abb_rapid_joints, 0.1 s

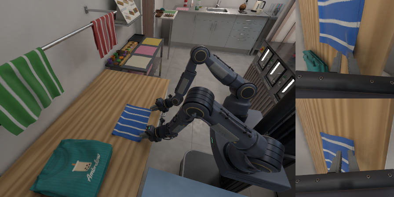R joints -8 61 -6 108 22 -40 -116, 590 -131 864, 76 0 -65, -65 0 -76, 14. L joints -16 62 -11 107 23 -38 70, 591 115 864, 76 0 -65, -65 0 -76, 14. Torso joints 580. Base. Camera 429 553 1650, 20 -69 -69, -96 -28 0
T_ROB_R: MoveAbsJ [-8.5,60.6,-5.5,107.6,22.3,-39.8,-115.6], vmax, fine, tool0;
T_ROB_R: g_MoveTo 13.9;
T_ROB_L: MoveAbsJ [-15.6,62.2,-11.2,106.8,23.3,-38.2,70.3], vmax, fine, tool0;
T_ROB_L: g_MoveTo 13.9;
Set_torso [579.9];
Set_base [0.0,0.0,0.0];

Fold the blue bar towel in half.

T_ROB_R: MoveAbsJ [-8.4,59.8,-5.1,109.3,22.0,-41.2,-115.3], vmax, fine, tool0;
T_ROB_L: MoveAbsJ [-15.9,61.4,-11.2,108.4,23.3,-39.0,70.5], vmax, fine, tool0;
Set_base [-0.1,0.0,0.0];
